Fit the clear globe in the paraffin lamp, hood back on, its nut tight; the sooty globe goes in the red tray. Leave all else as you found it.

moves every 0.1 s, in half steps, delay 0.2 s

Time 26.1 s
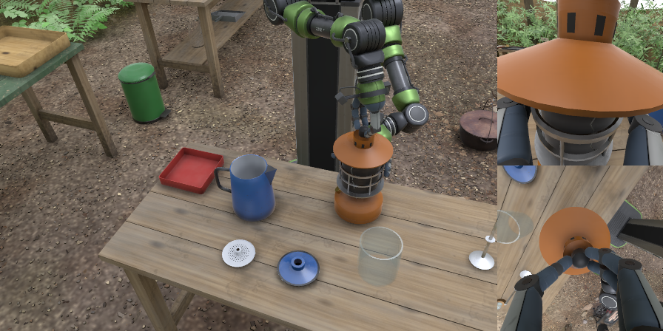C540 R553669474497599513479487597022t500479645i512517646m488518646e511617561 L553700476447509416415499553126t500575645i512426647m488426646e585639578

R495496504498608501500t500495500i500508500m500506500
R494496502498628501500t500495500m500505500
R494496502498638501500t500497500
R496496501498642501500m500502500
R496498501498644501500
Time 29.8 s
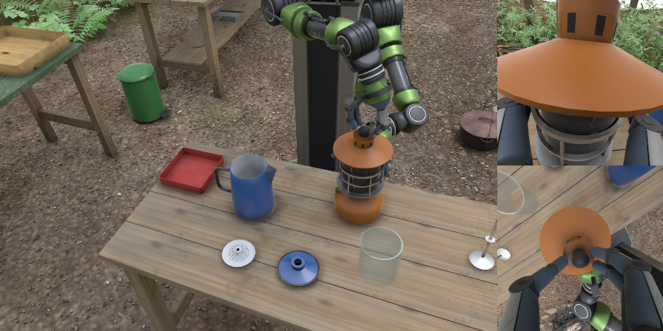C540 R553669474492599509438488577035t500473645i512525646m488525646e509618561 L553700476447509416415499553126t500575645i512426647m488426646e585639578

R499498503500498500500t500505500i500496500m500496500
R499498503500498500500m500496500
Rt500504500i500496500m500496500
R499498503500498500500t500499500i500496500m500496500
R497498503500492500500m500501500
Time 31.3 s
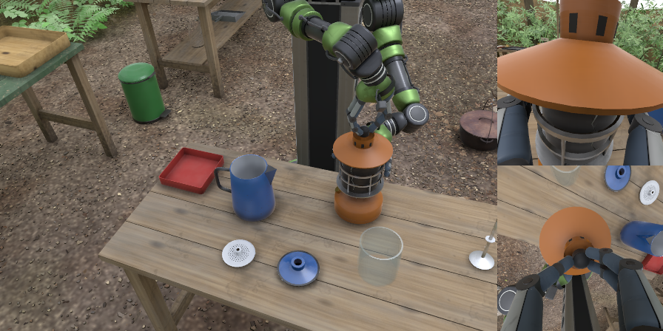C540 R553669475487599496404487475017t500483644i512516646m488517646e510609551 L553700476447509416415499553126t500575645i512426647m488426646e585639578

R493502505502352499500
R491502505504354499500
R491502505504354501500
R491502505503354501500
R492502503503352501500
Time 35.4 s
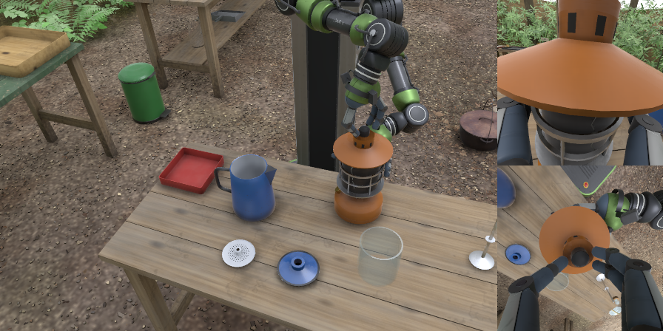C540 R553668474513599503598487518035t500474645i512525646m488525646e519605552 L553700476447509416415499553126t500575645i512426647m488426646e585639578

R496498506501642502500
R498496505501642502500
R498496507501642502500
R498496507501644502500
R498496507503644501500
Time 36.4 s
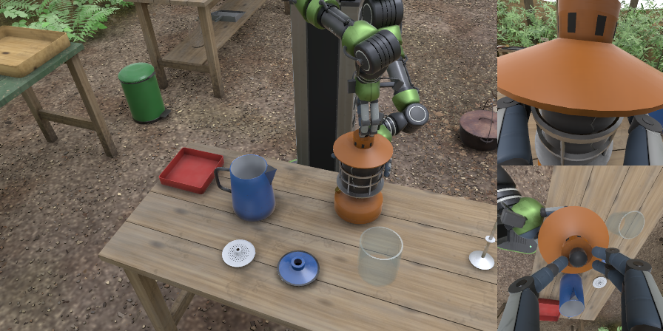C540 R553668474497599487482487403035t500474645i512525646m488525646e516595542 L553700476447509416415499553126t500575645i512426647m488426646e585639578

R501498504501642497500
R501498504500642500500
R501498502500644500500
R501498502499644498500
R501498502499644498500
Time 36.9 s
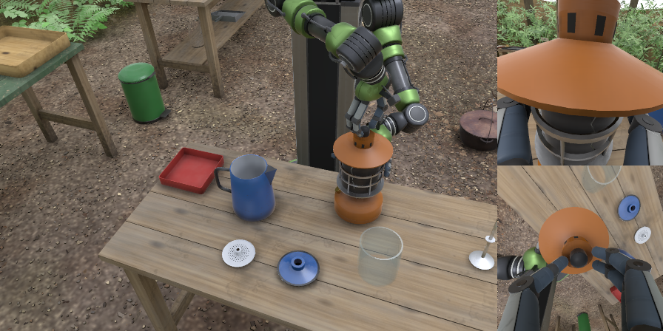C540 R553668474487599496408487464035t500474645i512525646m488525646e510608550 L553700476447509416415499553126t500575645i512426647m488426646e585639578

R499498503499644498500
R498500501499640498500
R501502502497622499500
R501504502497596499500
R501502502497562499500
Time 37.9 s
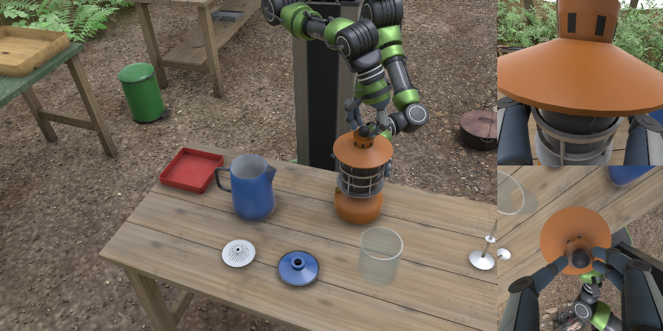C540 R553669474493599510438488578035t500474645i512525646m488525646e509617560 L553700476447509416415499553126t500575645i512426647m488426646e585639578

Rt500504500i500496500m500495500
R499498504500498500500
hold
R499498503500496500500t500504500i500496500m500495500
Rm500495500
Rt500503500i500496500
R499498503500498500500t500503501i500496501m500501500
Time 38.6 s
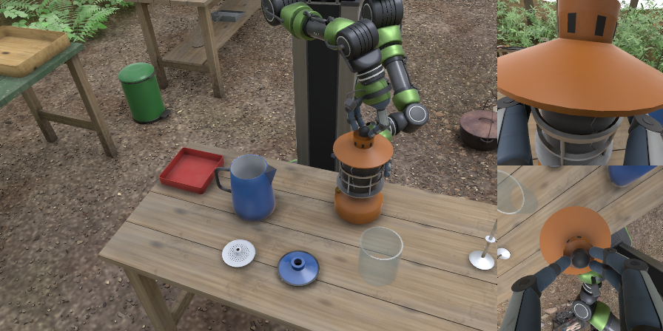C540 R553669474493599510437488577024t500479645i512521646m488519646e509617560 L553700476447509416415499553126t500575645i512426647m488426646e585639578

R499498503500494500500t500499501m500501500
R499500503500474500500t500499500i500501500m500499499
R499502504500446500500t500509496i500493497m500490497
R500502506500410500500t500519492i500486494m500484494
R500502506500382500500t500520491i500485494m500484494
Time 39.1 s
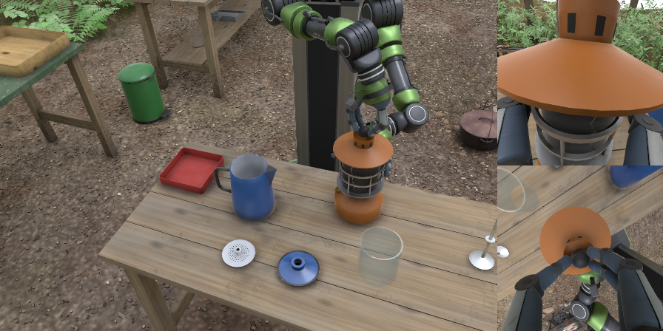C540 R553669474492599509431488571022t500479646i512519647m488519647e508617560 L553700476447509416415499553126t500575645i512426647m488426646e585639578

R498500507500366500500t500519492i500487495m500485495
R498500507501358497500t500521491i500486495m500483494
R496498508501354497500t500523490i500484494m500481493
R496498506501354497500t500524489i500483493m500480492
R494500507501354497500
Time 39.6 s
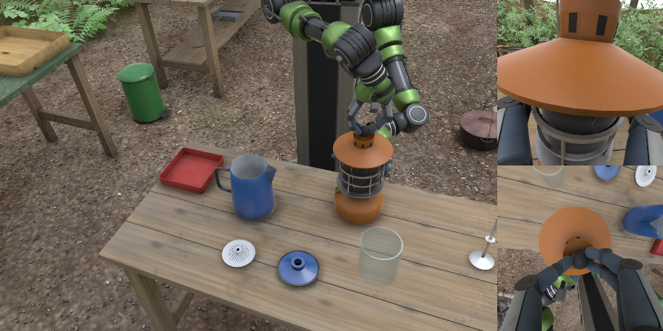C540 R553669474487599499401487495018t500482644i512516646m488517646e509611553 L553700476447509416415499553126t500575645i512426647m488426646e585639578

R493500505502354499500
R493498505502354499500
R491498505503354501500
R491500505503354501500
R492500503503354501500
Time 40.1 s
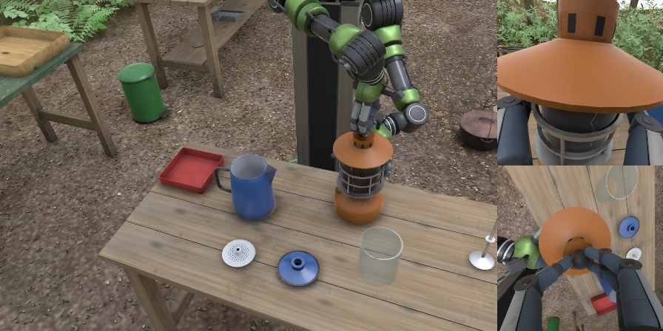C540 R553669475495599488454487412017t500482644i512516645m488516646e514598543 L553700476447509416415499553126t500575645i512426647m488426646e585639578

R492500503501354502500
R491498503501354502500
R492500503501352502500
R491500499499352503500
R493500498499352503500
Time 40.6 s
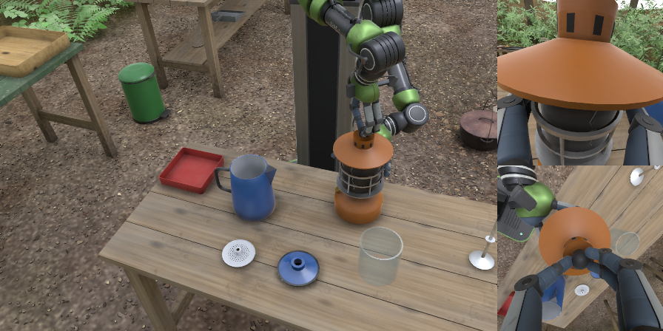C540 R553669475508599490552487415017t500482644i512516645m488516646e520590541 L553700476447509416415499553126t500575645i512426647m488426646e585639578

R495500498499354503500
R495500498499354503500
R497500497496354501500
R497500497496354501500
R499500496496354501500
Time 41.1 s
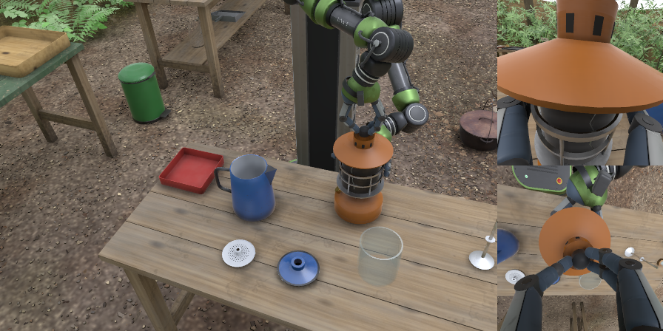C540 R552669475513599503598486512017t500482644i512516645m488516646e520602550 L553700476447509416415499553126t500575645i512426647m488426646e585639578

R501500496496352501500
R501498497496352499500
R502498499496352499500
R502498499496358499500
R502496499496376499500
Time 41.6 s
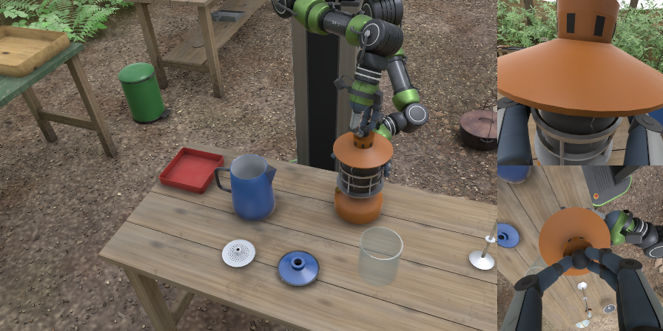C540 R552669474505599513540486591017t500482644i512516645m488516646e514614558 L553700476447509416415499553126t500575645i512426647m488426646e585639578

R503496501497400499500
R500494500497436499500
R500496500
R500496500499488498500
Rt500522490m500479491
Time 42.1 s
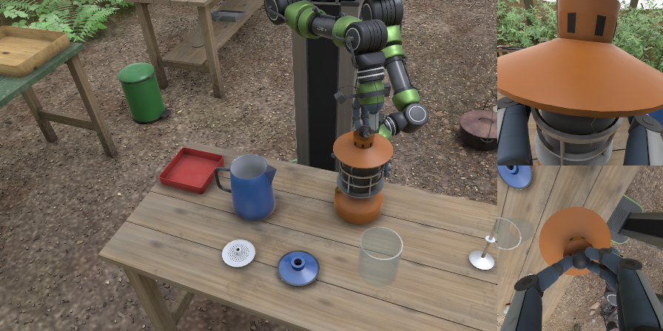C540 R553669474496599512477487596017t500482644i512516646m488517646e511617561 L553700476447509416415499553126t500575645i512426647m488426646e585639578

hold
hold
Rt500512496i500491497m500489496
R499494503498502501500t500501500i500499500m500499500
R499494503498504501500t500499500i500501500m500501500
R499492503500512500500t500497500i500502500m500502500
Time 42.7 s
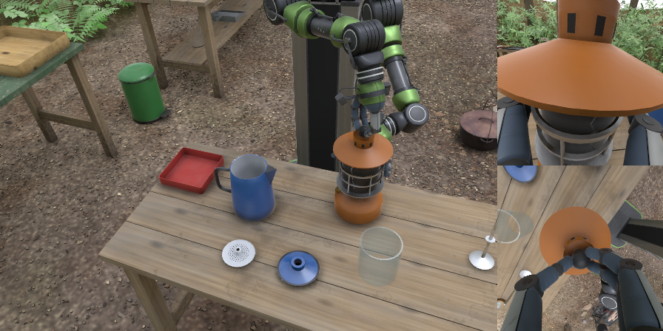C540 R553669474497599512475487596020t500481645i512517646m488518647e510617561 L553700476447509416415499553126t500575645i512426647m488426646e585639578

R499494503500540500500t500497499i500503499m500503499
R496494501500574500500t500495500i500506500m500506500
R495498504500608500500i500506500m500506500
R494498502498628501500t500497501
R494496502499638503500t500498501m500502500
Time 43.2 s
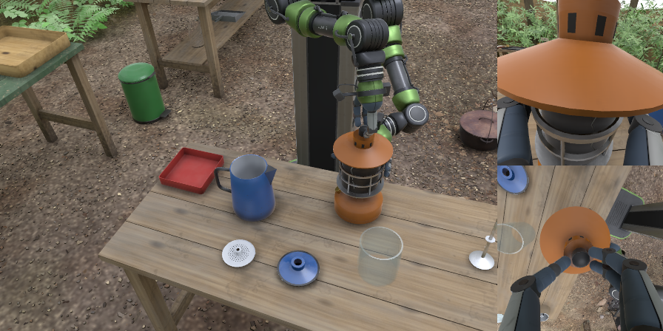C540 R553668474503599513518487597031t500475644i512524646m488524646e512616560 L553700476447509416415499553126t500575645i512426647m488426646e585639578

R496496501499642503500
R497496503499644503500
R497498503499644503500
R495498504499644503500
R496498506499642503500
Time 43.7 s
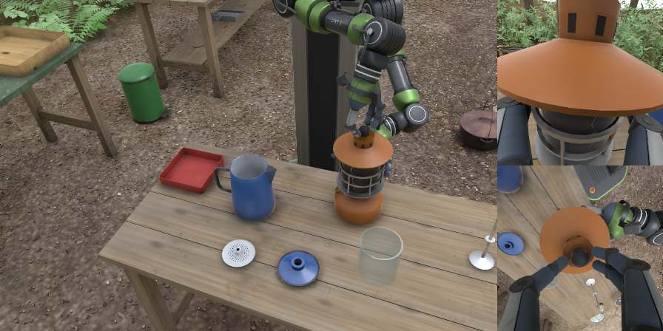C540 R553668474511599506588487546034t500474645i512525646m488525647e518608554 L553700476447509416415499553126t500575645i512426647m488426646e585639578

R496496506499642503500
R496496506501642502500
R498496505501644502500
R498496507501644502500
R498496507501644502500
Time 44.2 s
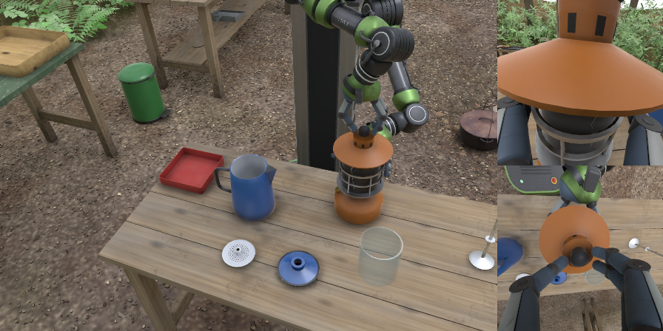C540 R553668474510599493580487441034t500474645i512525646m488525647e521594544 L553700476447509416415499553126t500575645i512426647m488426646e585639578

R498496507500644500500
R498496507500644500500
R498498507502644499500
R500498506502642499500
R500498506502642499500
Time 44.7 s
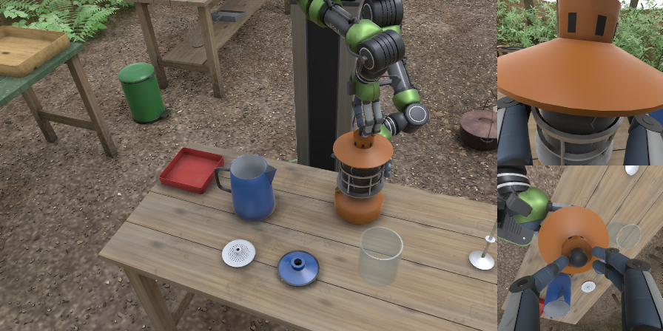C540 R553668474499599487492487401034t500474645i512525646m488525647e517593541 L553700476447509416415499553126t500575645i512426647m488426646e585639578

R499498504500644500500
R501498504500644500500
R501498504499644498500
R501498504499644498500
R499498503499644498500
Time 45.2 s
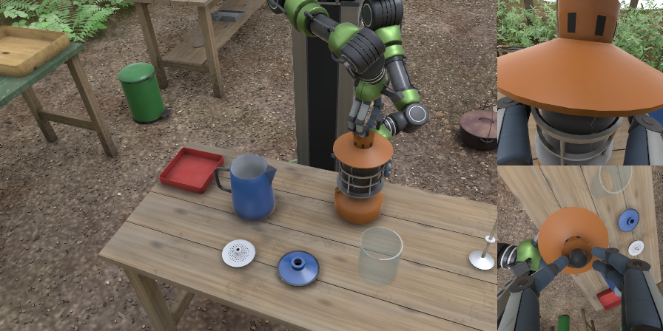C540 R553668474488599494412487455034t500474645i512525646m488525647e511606548 L553700476447509416415499553126t500575645i512426647m488426646e585639578

R499498503499642498500
R498498501499642498500
R500500500499640498500
R500502500497622499500
R501504502497598499500
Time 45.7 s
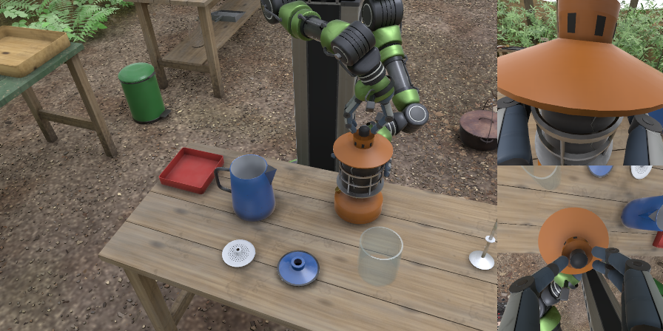C540 R552668474488599506411487543034t500474645i512525646m488525647e508615557 L553700476447509416415499553126t500575645i512426647m488426646e585639578

R501502502497562499500
hold
hold
hold
hold
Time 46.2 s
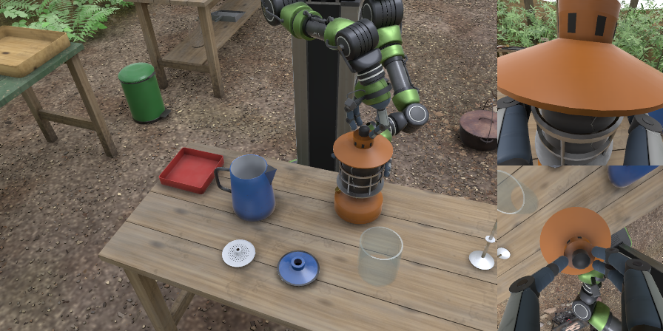C540 R553669474493599510438488578034t500474645i512525646m488525647e509617560 L553700476447509416415499553126t500575645i512426647m488426646e585639578

hold
R499498504t500505500i500496500m500495500
R499498504500498500500
Ri500496500m500495500
R499498504t500505500i500496500m500495500
R499498504500498500500i500496500m500495500
R499498504500496500500t500505500i500496500m500495500
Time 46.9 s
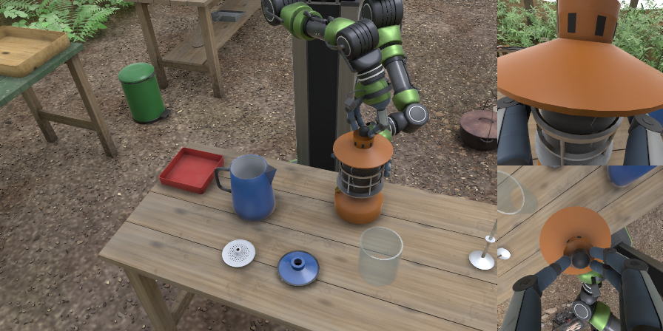C540 R553669474492599510437488577025t500479645i512521646m488521646e509617560 L553700476447509416415499553126t500575645i512426647m488426646e585639578

Rt500499500i500496500m500499500
R499498503500494500500t500502499i500500501m500499499
R499500503500474500500t500511496i500493498m500492497
R499502504500446500500t500521491i500486494m500484494
R498502507500410500500t500527487i500480491m500479492
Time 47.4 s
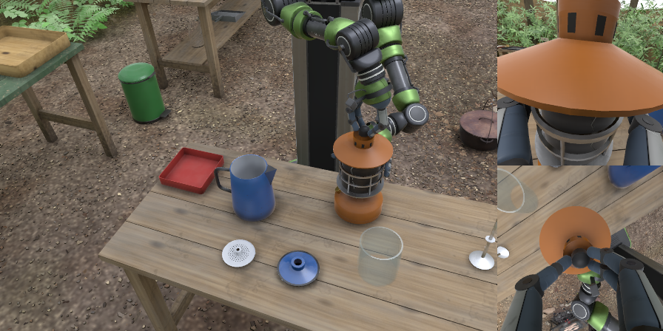C540 R553669474492599509435488575021t500480646i512519647m488518647e509617560 L553700476447509416415499553126t500575645i512426647m488426646e585639578

R498502507500382500500t500525488
R498500507499366498500m500480492
R496500508501358497500
R496500508501354497500
R494500507501352497500
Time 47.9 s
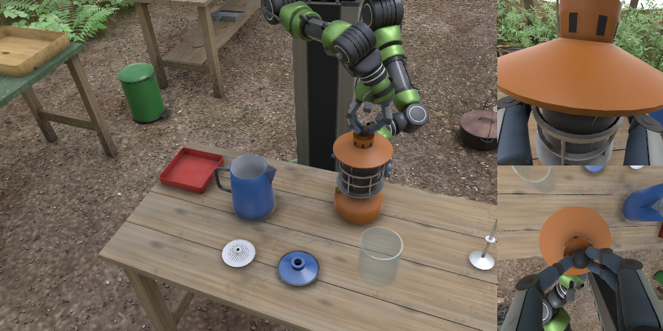C540 R553669475487599500401487505017t500482644i512517646m488517646e508613555 L553700476447509416415499553126t500575645i512426647m488426646e585639578

R494500507502352499500
R493500505502354499500
R493500505502354499500
R492500503503354501500
R492500503503354501500
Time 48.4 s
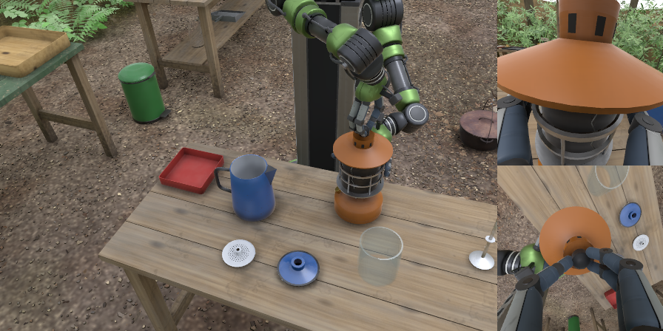C540 R553669475492599490437487423017t500482644i512517646m488517646e513601545 L553700476447509416415499553126t500575645i512426647m488426646e585639578

R492500503503354501500
R492500503503354501500
R492500503503354501500
R492500503501352502500
R494500500499352503500
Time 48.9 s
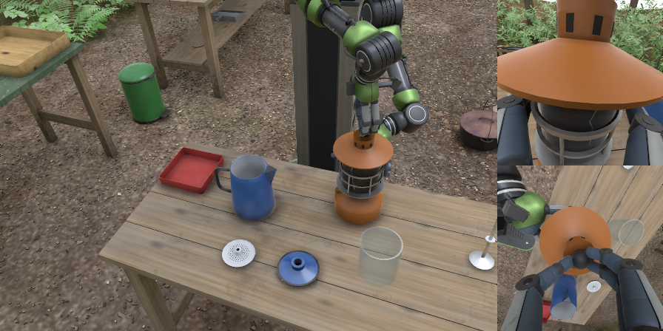C540 R553669475505599489533488406017t500482644i512517646m488517646e520588539 L553700476447509416415499553126t500575645i512426647m488426646e585639578

R494500500499352503500
R496500499499354503500
R496500499499354503500
R497500499498354501500
R499500498496352501500
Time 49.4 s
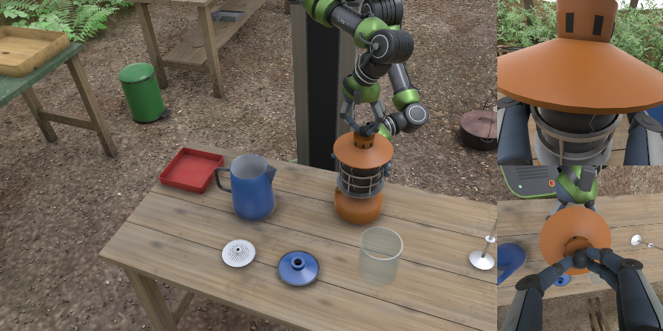C540 R552669475513599500599487491017t500482644i512517646m488517646e521599548 L553700476447509416415499553126t500575645i512426647m488426646e585639578

R499500498496352501500
R502500499496352501500
R502500499498354501500
R503500501497354499500
R503498501497356499500
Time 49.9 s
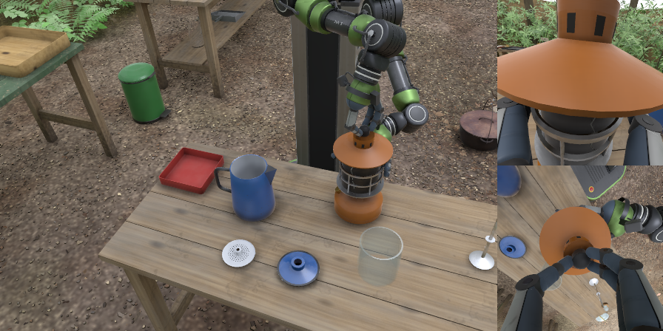C540 R552669474507599511558487581017t500482644i512517646m488517646e516612557 L553700476447509416415499553126t500575645i512426647m488426646e585639578

R503498503497374497500
R501496504497398499500
R501496502497436499500
R501496502497466499500
hold
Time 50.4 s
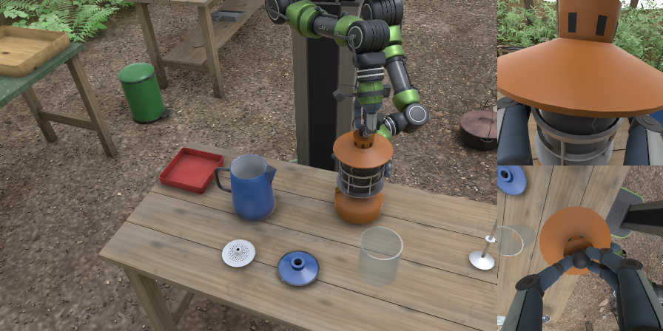C540 R553669474497599512480487597017t500482644i512517646m488517646e511617561 L553700476447509416415499553126t500575645i512426647m488426646e585639578

hold
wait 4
R499496504
hold
hold
R499494504500502500500t500518492i500485494m500485494 Lt500495500i500505499m500505500
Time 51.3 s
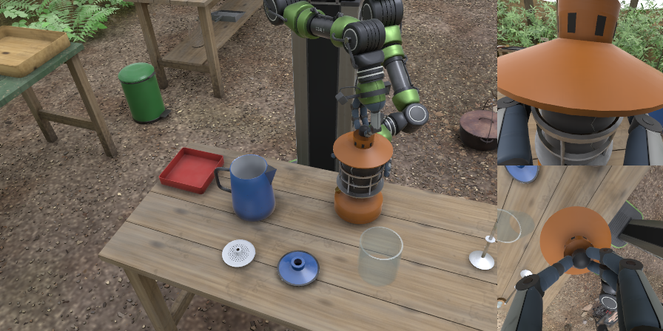C540 R553669474497599512475488596017t500482644i512517646m488517646e510617561 L553700476447509416415499553126t500575645i512426647m488426646e585639578

Rt500506498i500495498m500495498 L499498503
R499492503500504500500t500499500i500501500m500501500 Lt500495500i500504499m500505500
R499490503500510500500t500498500i500502500m500502500 L498498501t500495500i500504500m500505500
R497490503500538500500t500498500i500503500m500503500 Lt500495500i500505500m500505500
R495494504500572500500t500497500i500504500m500504500 Lt500495500i500505500m500505500
R495498504500604500500t500494500i500506500m500506500 Lt500501500i500505500m500505500
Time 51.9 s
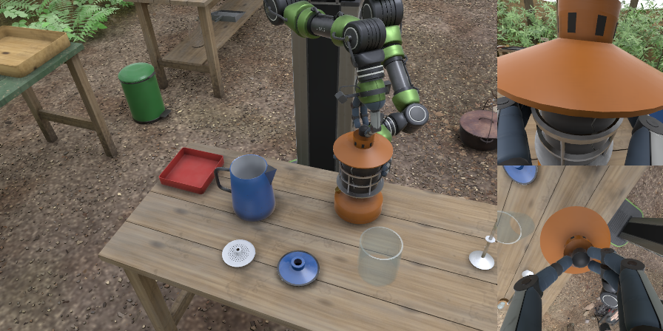C540 R553668474498599512486488598023t500479645i512520646m488519646e511617561 L553700476447509416415499553115t500567645i512435647m488435647e585639578

R494498502498624501500t500494500 Li500505500m500501500
R496498501499636503500 Li500505500m500499500
R496498501499640503500t500499500m500502500 Li500505500
R497498503499642503500 Li500505500
R495498504499642503500 Li500505500
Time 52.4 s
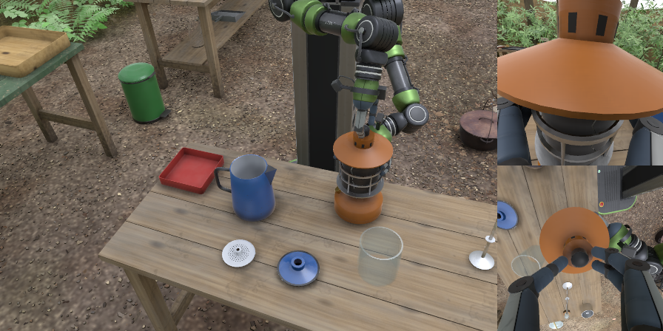C540 R553668474508599510568487572035t500473645i512525646m488525646e516612558 L553700475447509416415499553113t500569645i512442647m488436647e585639578

R495496504499642503500 Lt500499500i500501500m500501500
R495496504499642503500 Lt500492502i500505501m500506501
R498496505499642503500 Lt500485503i500510501m500511502
R496496506501642502500 Lt500481503i500515501m500514502
R498496507501642502500 Li500515501
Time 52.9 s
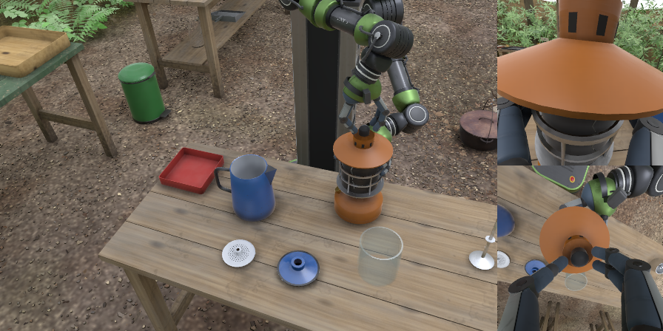C540 R553668475512599498597488481035t500473645i512525646m488525647e521600548 L553700475447509416415499553107t500566646i512443647m488439647e585639578

R498496505501640502500 Lt500482503i500517501m500513502
R498496507501640502500
R498496507501642502500
R498498507500642500500
R498500507500638500500
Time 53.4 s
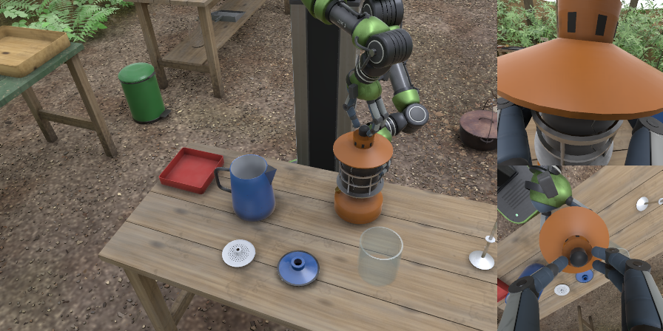C540 R553668475504599489536488408035t500473645i512525646m488525647e520589540 L553700475447509416416499553106t500565646i512444647m488440647e585639578

R498502507502620499500
R500502506502596499500
R499502504502562499500
hold
hold
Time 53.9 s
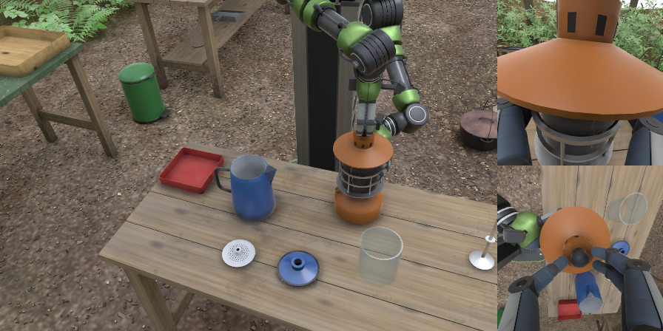C540 R553668475496599489469489406035t500473645i512525646m488525647e515596542 L553700475447509416416499554106t500565646i512444647m488440647e585639578

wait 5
R497500503
hold
hold
hold
R501498504498500501500t500503500i500497500m500496500
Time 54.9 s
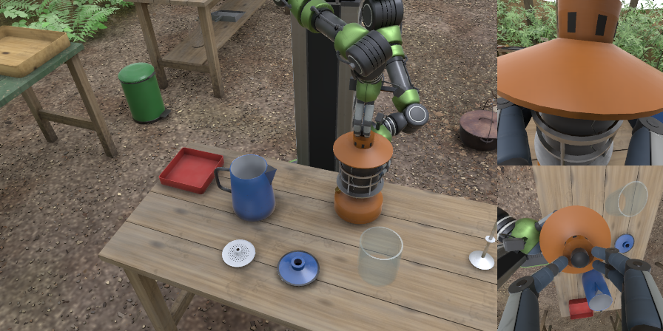C540 R553669475495599490464489407035t500473645i512525646m488525647e514597543 L553700475447509416416499553106t500565646i512444647m488440647e585639578

Rt500504500i500496500m500495500
R501498504498498501500
Rt500504500i500496500m500495500
R499498503500496500500i500496500m500495500
Rt500504500i500496500m500495500
Rt500499500i500496500m500495500
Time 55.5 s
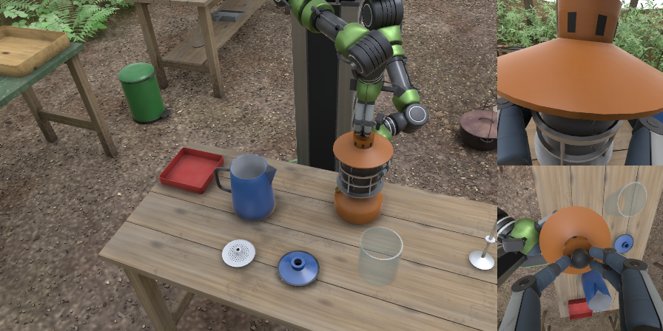C540 R553669475495599489465488407025t500478645i512521646m488520647e515597543 L553700475447509416416499553106t500565646i512444647m488440647e585639578

R499498503499494498500i500496501m500500499
R499498503499474498500i500496500m500500499
R498498505500446500500i500495500m500501500
R497498503500412500500t500505499i500497498m500495499
R495498504500384500500t500515495i500490496m500488497
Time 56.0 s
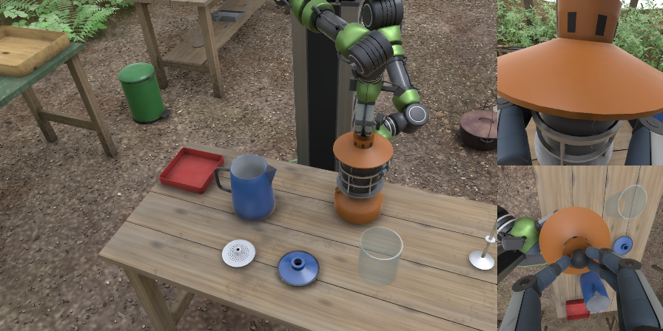C540 R553669475497599489473488404022t500477645i512516647m488518646e516595542 L553700475447509416416499553106t500565646i512444647m488440647e585639578

R495496504500366500500t500516495i500490496m500487496
R494494502500356500500t500517494i500490496m500488496
R494492502500354500500t500519492i500488495m500486494
R494490500500354500500t500521491i500486495m500484494
R496490499499354503500t500523489i500484493m500482492
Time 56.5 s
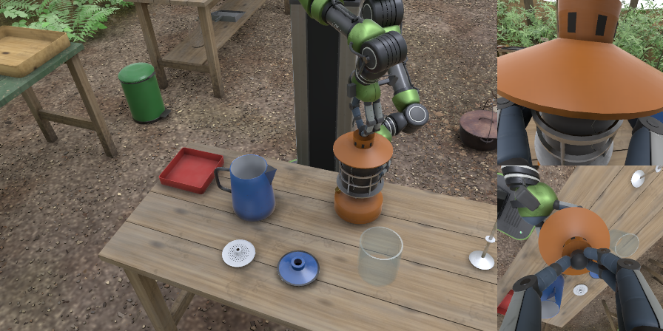C540 R553669475507599490554487417018t500479645i512514646m488515646e521590541 L553700475447509416415499553106t500565646i512444647m488440647e585639578

R496488499499354503500t500524489i500483493m500481492
R497490499499354503500
R498490501498354501500
R498490501498354501500 L500500506499500498500
R500490500498354501500
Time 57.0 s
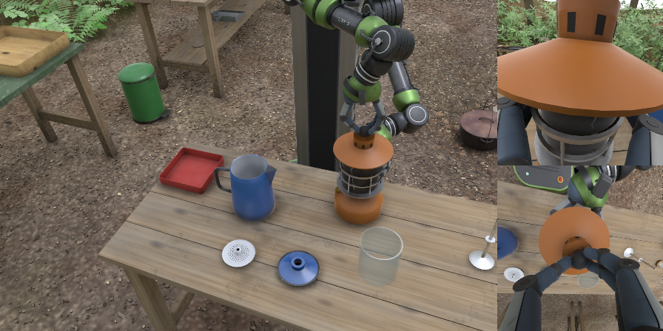C540 R553669474513599503598487514017t500480644i512514646m488515646e520603550 L553699475447509416415499553106t500565646i512444647m488440647e585639578

R500494500498354501500
R502498499498354501500 L499498503
R502500499499354498500 L499498503
R503500501499358498500t500522490m500480490
R503498501497378499500
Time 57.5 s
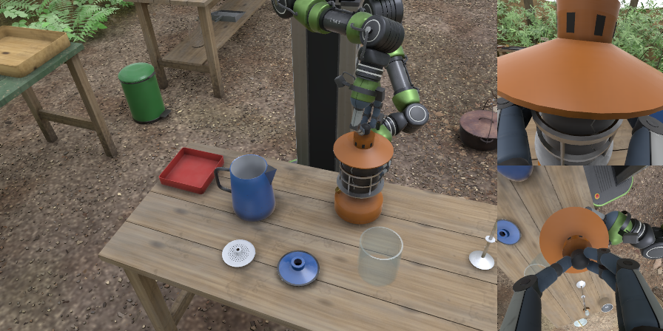C540 R553667474504599513538487592017t500481644i512514646m488516646e515614559 L553700475447509416415500553106t500565646i512444647m488440647e585639578

R503494501497404497500
R503494501499440496500
R501494502
Rt500517494i500487495m500484494
R498496507500498500500t500515495i500489496m500485495
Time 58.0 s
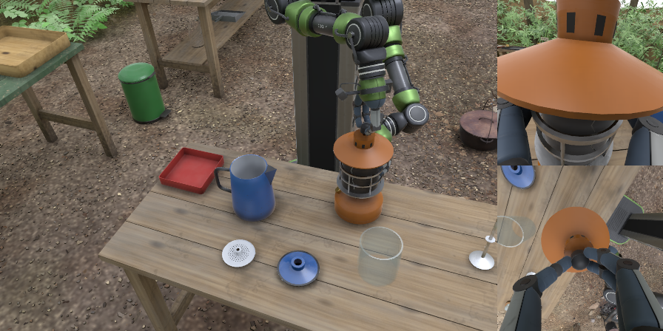C540 R553667473497599512477488597017t500481644i512514646m488516646e511617560 L553700475447509416415500553106t500565646i512444647m488440647e585639578

hold
hold
hold
R499500503
R499498503 Lt500492502i500509501m500506501
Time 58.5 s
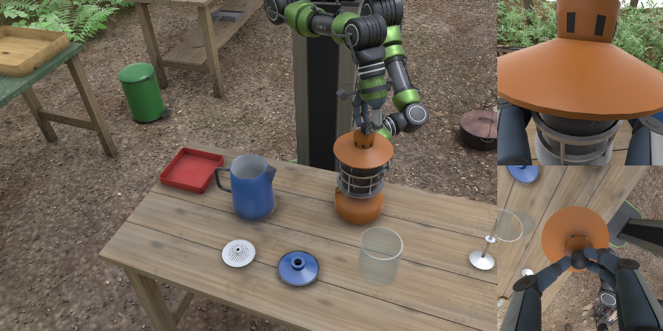C540 R553666474497599512475488596018t500480644i512514646m488516646e511617561 L553700475447509416415500553106t500565646i512444647m488440647e585639578

R499496503 L499498504t500499500i500500501m500500501
R499488503 L500498506t500501500i500498500m500499500
R499478503 L503498508t500502500i500497500m500498500
R495466508499502498500 L509496520t500503501i500497500m500498501
R487454516497506497500 L522494537t500507500i500488499m500492500
R471454532492516495500 L538492563t500507500i500486500m500489500
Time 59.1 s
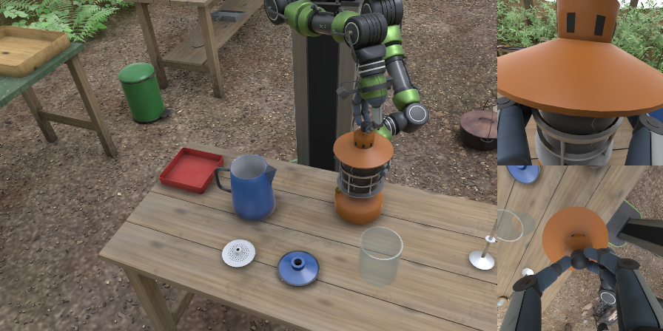C540 R553664474497599512475488596018t500480644i512514646m488516646e511617561 L554700476447509416416500554113t500568646i512440647m488437647e585639579

R452462550488526490500 L554488589
R434482571483534487500t500517493i500488495m500484493 L566480599506502498500i500495500
R420506589480538486500t500519492i500486494m500482492 L576466596512504493500
R412528598481538488500t500522491i500485493m500480491 L576446572525506487500
R409544601481536490500t500523490i500484493m500479491 L571422542537506478500
